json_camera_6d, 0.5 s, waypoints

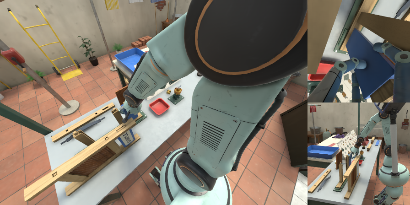R -134 49 633, -26 34 90, -60 -79 12, 53, tips 0 9 136, 45 16 146, -45 15 146. Base. Head -41 52. Camera 1520, 0 -62 -79
{"arm": {"position": [-0.134, 0.049, 0.633], "rotation": [-0.757, 0.510, -0.409, -0.599, -0.791, 0.122], "gripper": 0.053, "thumb": [0.000, 0.009, 0.136], "index": [0.045, 0.016, 0.146], "middle": [-0.045, 0.015, 0.146]}, "base": [0.000, 0.000, 0.000], "head": [-0.713, 0.906]}

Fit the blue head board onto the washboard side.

{"arm": {"position": [-0.134, 0.052, 0.638], "rotation": [-0.756, 0.513, -0.406, -0.609, -0.779, 0.148], "gripper": 0.039, "thumb": [0.000, 0.011, 0.135], "index": [0.014, 0.009, 0.139], "middle": [-0.015, 0.009, 0.139]}, "base": [0.000, 0.000, 0.000], "head": [-0.713, 0.906]}
